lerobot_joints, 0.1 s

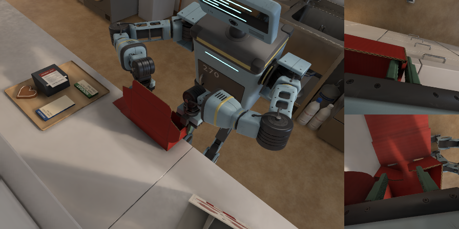R joints 101 44 -76 116 85 -99 -19, 435 -183 72, 0 0 -100, -100 0 0, 63. L joints 120 20 -103 116 92 -79 95, 376 42 39, 0 3 -100, 1 100 3, 14. Torso joints 443. Base. Camera 991 341 890, -56 -35 -75, -65 75 13
{"right_j1.pos": 101.2, "right_j2.pos": 43.8, "right_j3.pos": -76.2, "right_j4.pos": 116.2, "right_j5.pos": 85.3, "right_j6.pos": -98.9, "right_j7.pos": -18.7, "right_grip.pos": 57, "left_j1.pos": 120.1, "left_j2.pos": 19.6, "left_j3.pos": -103.5, "left_j4.pos": 115.9, "left_j5.pos": 91.9, "left_j6.pos": -79.0, "left_j7.pos": 94.9, "left_grip.pos": 13, "t1.pos": 442.7, "forward.pos": 0.0, "left.pos": 0.0, "turn_left.pos": 0.0}

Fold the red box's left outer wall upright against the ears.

{"right_j1.pos": 100.4, "right_j2.pos": 43.5, "right_j3.pos": -76.9, "right_j4.pos": 115.7, "right_j5.pos": 85.2, "right_j6.pos": -98.7, "right_j7.pos": -19.0, "right_grip.pos": 58, "left_j1.pos": 120.7, "left_j2.pos": 19.7, "left_j3.pos": -102.8, "left_j4.pos": 115.9, "left_j5.pos": 92.8, "left_j6.pos": -79.7, "left_j7.pos": 94.8, "left_grip.pos": 13, "t1.pos": 442.3, "forward.pos": 0.0, "left.pos": -0.1, "turn_left.pos": 0.0}
